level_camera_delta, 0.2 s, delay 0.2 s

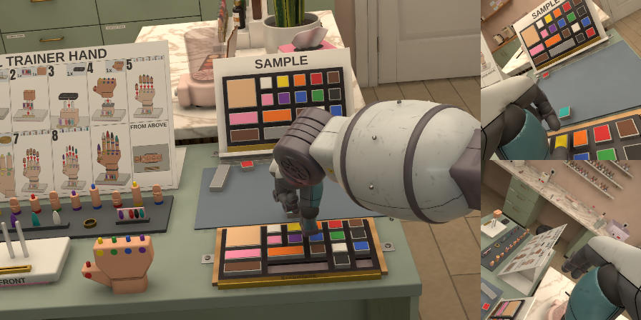R 41 161 1406, 0 100 0, -100 0 -2, 119, tips 21 -14 152, 30 130 154, 6 130 155. L 39 630 1007, -2 99 11, 30 11 -95, 14, tips 24 -34 133, 26 -82 135, 9 -54 93. Camera 628, -4 45 89, 100 10 0

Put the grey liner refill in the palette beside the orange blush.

R499501501500500500500 L461500563497466499499t500500500i500500500m500500500
